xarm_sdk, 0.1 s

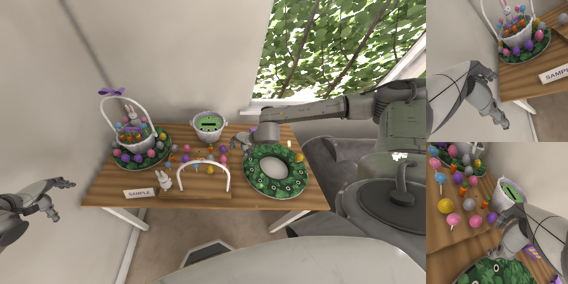R 526 -283 124, -1 0 -100, 94 34 -1, 59, tips 12 13 134, 26 88 136, 7 89 135, -11 44 71. L 465 441 185, 0 0 -100, -100 0 0, 104, tips 9 10 133, 25 -112 135, 6 -113 135, -11 -113 131. Base. Head -17 49. Camera 128 -23 721, 63 -19 -75, -29 -96 0
right.set_servo_cartesian([525.8, -283.3, 124.1, -179.6, 0.0, 110.1])
right.set_gripper_position(485)
right.move_thumb(12.4, 13.0, 134.4)
right.move_index(25.8, 88.3, 135.9)
right.move_middle(7.1, 88.6, 135.4)
right.move_ring(-10.8, 43.5, 71.0)
left.set_servo_cartesian([464.7, 440.8, 185.1, -179.8, 0.2, -89.9])
left.set_gripper_position(850)
left.move_thumb(8.8, 9.9, 133.1)
left.move_index(24.9, -112.5, 134.8)
left.move_middle(6.5, -112.6, 135.3)
left.move_ring(-11.4, -113.2, 131.3)
base.move(0.0, 0.0, 0.0)
head.move(-17.1, 48.8)

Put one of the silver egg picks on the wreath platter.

right.set_servo_cartesian([546.5, -220.4, 120.3, -180.3, -0.1, 115.5])
right.set_gripper_position(484)
right.move_thumb(12.3, 13.4, 134.4)
right.move_index(25.8, 88.4, 135.9)
right.move_middle(7.1, 88.4, 135.4)
right.move_ring(-10.8, 43.6, 70.9)
left.set_servo_cartesian([464.9, 440.9, 184.8, -179.8, 0.1, -89.9])
base.move(-0.1, 0.2, 0.0)
head.move(-16.9, 48.8)
